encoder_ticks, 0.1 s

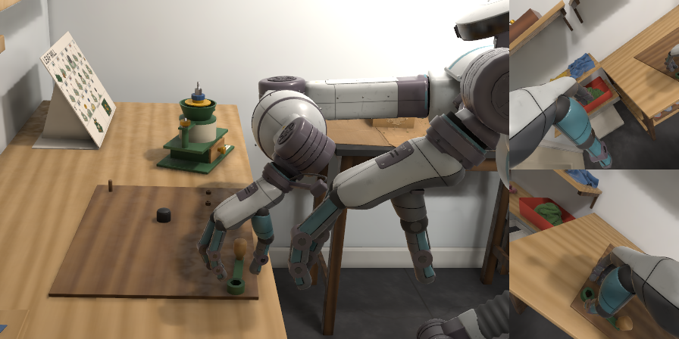R joints 119 12 -85 107 48 -91 82, 678 208 60, 0 0 -100, 98 18 0, 43, tips 21 26 153, 34 90 155, 9 90 154. L joints 37 75 43 112 81 -100 12, 546 602 290, 0 0 -100, -100 0 0, 119, tips 21 13 152, 30 -130 154, 6 -130 154. Torso joints 285. Base. Camera 714 1248 665, -5 -93 -37, -100 4 5
3405,2182,1085,3270,2594,1007,2986,43,21,26,153,34,90,155,9,90,154,2466,2905,2536,3326,2971,913,2187,119,21,13,152,30,-130,154,6,-130,154,285,0,0,2048

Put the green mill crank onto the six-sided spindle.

3397,2183,1080,3270,2584,1012,2988,44,21,26,153,34,89,155,9,91,154,2466,2906,2535,3326,2972,913,2187,119,21,13,152,30,-130,154,6,-130,154,285,0,0,2048
